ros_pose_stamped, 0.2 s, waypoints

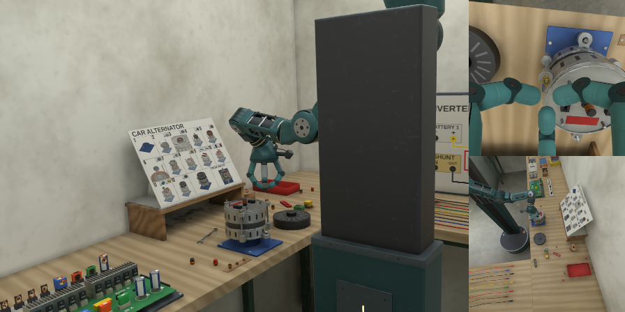R 191 506 175, 0 0 -100, -91 42 0, 15, tips 0 -16 137, 14 8 136, -14 8 136. Base. Camera -967 -376 552, 74 65 -18, 65 -76 -6
pose: {position: {x: 0.1914, y: 0.5057, z: 0.1748}, orientation: {x: 0.536, y: -0.844, z: 0.002, w: 0.001}}
gripper: {position: 0.0153}
thumb: {thumb_x: 0.0000, thumb_y: -0.0159, thumb_z: 0.1368}
index: {index_x: 0.0137, index_y: 0.0079, index_z: 0.1360}
middle: {middle_x: -0.0139, middle_y: 0.0080, middle_z: 0.1362}
base: {forward: 0.0000, left: 0.0000, turn_left: 0.000}

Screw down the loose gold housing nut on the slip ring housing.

pose: {position: {x: 0.1928, y: 0.5055, z: 0.1747}, orientation: {x: 0.536, y: -0.844, z: 0.002, w: 0.001}}
thumb: {thumb_x: 0.0000, thumb_y: -0.0159, thumb_z: 0.1369}
index: {index_x: 0.0140, index_y: 0.0078, index_z: 0.1359}
middle: {middle_x: -0.0140, middle_y: 0.0083, middle_z: 0.1364}
base: {forward: 0.0001, left: 0.0000, turn_left: 0.000}
